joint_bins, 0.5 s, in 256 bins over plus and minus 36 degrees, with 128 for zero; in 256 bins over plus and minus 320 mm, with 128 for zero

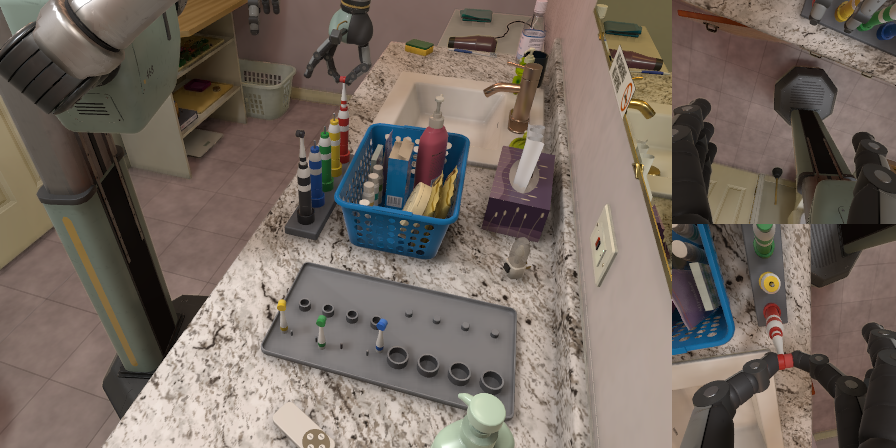R joints 127 -14 -118 71 -64 53 13, 492 133 240, -14 3 -99, -95 26 14, 6, tips 0 -12 143, 23 78 145, 0 13 146, -23 86 142. L joints 159 49 -107 140 -80 56 -91, 301 207 345, 0 0 -100, 0 -100 0, 126, tips 0 76 145, 23 -74 147, 0 -74 147, -23 -74 147. Torso joints 762. Base. Camera 539 -893 670, -5 76 -64, 100 6 0

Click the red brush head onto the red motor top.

127 128 128 129 128 126 129 19 128 117 135 128 128 128 128 146 140 128 127 129 128 128 128 128 128 128 128 255 128 128 128 128 128 128 128 128 128 128 128 128 128 128 128 128
